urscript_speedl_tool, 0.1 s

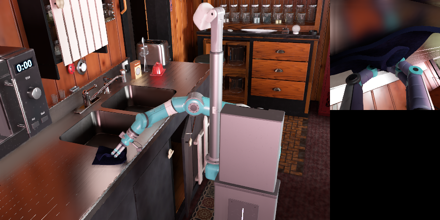R -312 910 1365, -70 70 -14, -7 -26 -96, 4, tips 0 -10 120, 10 9 122, -10 9 121. Camera 1839, -3 45 89, 100 7 0

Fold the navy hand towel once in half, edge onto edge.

speedl(in_tool([0.009, 0.037, 0.013, -0.22, 0.04, 0.01]), a=5)
rq_move(255)
set_thumb([0.000, 0.000, 0.000])
set_index([0.000, 0.000, 0.000])
set_middle([0.000, 0.000, 0.000])
